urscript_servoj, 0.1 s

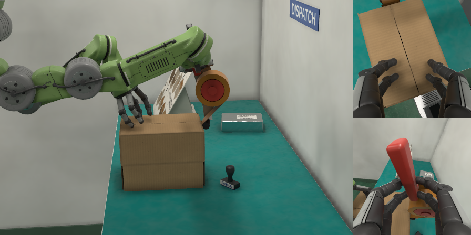R joints -3 53 29 27 98 -108 46, 718 60 394, 12 90 -41, 98 -5 17, 15, tips 17 -18 147, 18 13 144, -18 17 144, -18 -15 147. L joints -11 -18 71 76 52 -129 127, 541 81 217, 40 -18 -90, -40 -92 0, 64, tips 18 40 147, 18 -40 147, -18 -38 146, -18 40 147. Torso joints 706. Base. Camera 482 -1531 765, 10 94 -32, 99 -12 -2
servoj([-0.0507, 0.9325, 0.5146, 0.4798, 1.7181, -1.8908, 0.8112]) # right
rq_move(225) # right
set_thumb([0.017, -0.018, 0.147]) # right
set_index([0.018, 0.013, 0.144]) # right
set_middle([-0.018, 0.017, 0.144]) # right
set_ring([-0.018, -0.015, 0.147]) # right
servoj([-0.1996, -0.3167, 1.2426, 1.3242, 0.9096, -2.2599, 2.2217]) # left
rq_move(126) # left
set_thumb([0.018, 0.040, 0.147]) # left
set_index([0.018, -0.040, 0.147]) # left
set_middle([-0.018, -0.038, 0.146]) # left
set_ring([-0.018, 0.040, 0.147]) # left
set_torso([0.706])
set_base([0.000, 0.000, 0.0000])

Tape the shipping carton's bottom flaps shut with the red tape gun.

servoj([-0.0607, 0.6830, 0.7128, 0.6658, 1.7177, -1.9120, 0.8210]) # right
rq_move(255) # right
set_thumb([0.019, 0.014, 0.130]) # right
set_index([0.018, -0.020, 0.126]) # right
set_middle([-0.017, -0.022, 0.121]) # right
set_ring([-0.018, 0.024, 0.123]) # right
servoj([-0.1994, -0.3184, 1.2147, 1.3319, 0.8899, -2.2335, 2.2027]) # left
set_middle([-0.018, -0.029, 0.146]) # left
set_ring([-0.018, 0.028, 0.147]) # left
set_base([0.000, 0.000, 0.0002])
